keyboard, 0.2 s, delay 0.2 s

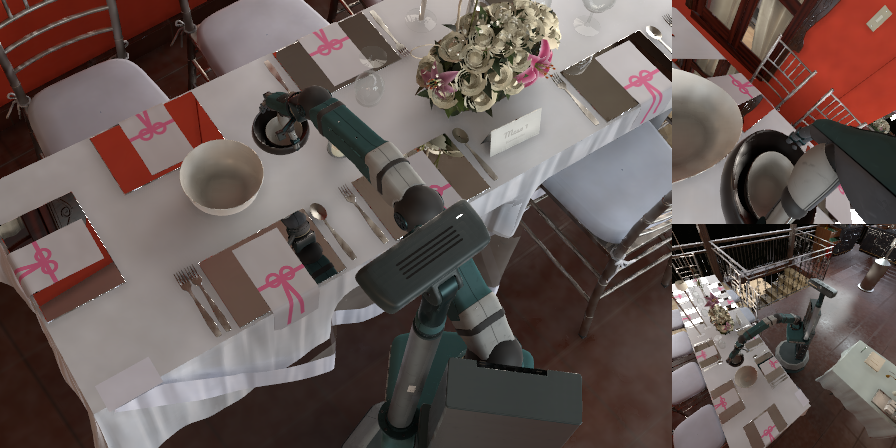R -53 1857 1338, 0 100 0, -59 0 81, 96, tips 16 -23 118, 21 112 121, 4 112 122. Camera 1999, 4 86 50, 100 -4 0

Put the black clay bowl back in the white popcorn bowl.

> a30 r2 s21 q3
